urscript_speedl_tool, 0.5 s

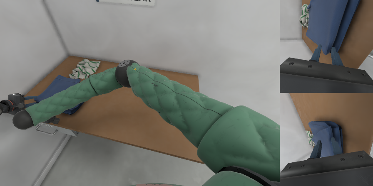R -461 631 447, 19 61 77, -15 79 -60, 32. L -659 632 496, 20 61 76, -15 79 -60, 32. Base. Head -10 48. Camera 1512, 1 75 67, 100 -1 0

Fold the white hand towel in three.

speedl(in_tool([0.000, -0.014, -0.082, -0.05, 0.01, 0.01]), a=5) # right
rq_move(167) # right
speedl(in_tool([0.000, -0.013, -0.081, -0.05, 0.00, 0.00]), a=5) # left
rq_move(166) # left
set_base([0.000, 0.000, 0.000])
set_head([0.00, 0.00])
